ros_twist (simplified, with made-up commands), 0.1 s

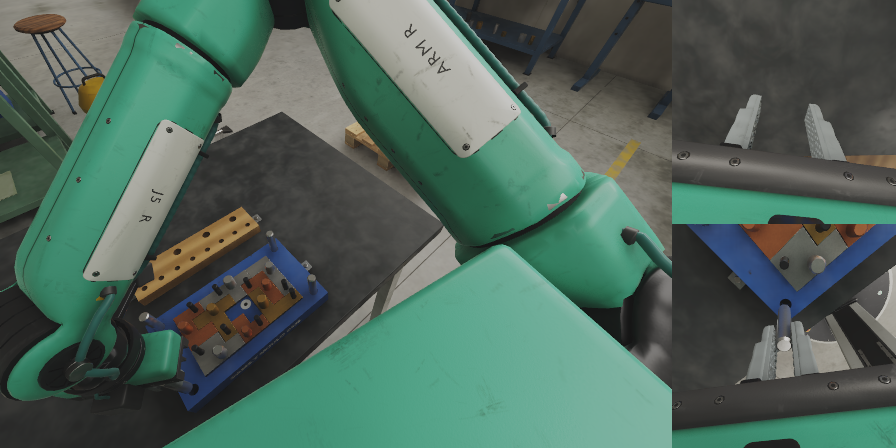R 297 132 125, 0 1 -100, -34 -94 -1, 15. L 535 349 148, 1 0 -100, -100 0 -1, 45. Base. Camera 119 -34 571, 52 -31 -79, -50 -86 0

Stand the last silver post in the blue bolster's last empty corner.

right_twist: {linear: {x: -0.011, y: -0.004, z: -0.017}, angular: {x: 0.00, y: 0.00, z: 0.00}}
right_gripper: {position: 0.000}
left_twist: {linear: {x: 0.003, y: -0.001, z: -0.002}, angular: {x: 0.00, y: 0.00, z: 0.00}}
left_gripper: {position: 0.045}
cmd_vel: {linear: {x: 0.000, y: 0.000}, angular: {z: 0.00}}
